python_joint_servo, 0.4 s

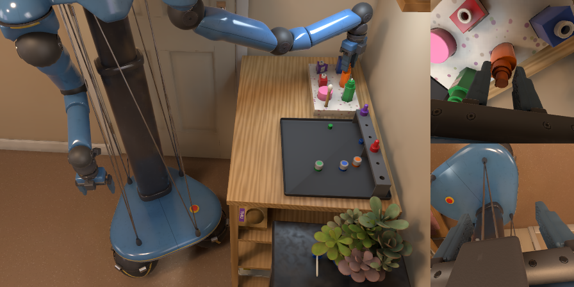R joints 8 -42 128 0 -94 12, 148 -225 727, -14 2 -99, -35 -94 3, 94. L joints 83 56 49 0 -105 -69, 159 847 948, 0 0 -100, -23 97 0, 33. Torso joints 637. Base. Camera 1098 -107 1821, -65 25 -72, 40 91 -5
right.servo_j([0.140, -0.733, 2.234, 0.001, -1.641, 0.217])
right.gripper.move(0.094)
left.servo_j([1.446, 0.972, 0.855, -0.001, -1.827, -1.212])
left.gripper.move(0.033)
torso.move(0.637)
base.move(0.000, 0.000, 0.000)

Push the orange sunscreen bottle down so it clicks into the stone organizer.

right.servo_j([0.138, -0.733, 2.234, 0.001, -1.641, 0.218])
left.servo_j([1.446, 0.966, 0.818, -0.001, -1.785, -0.797])
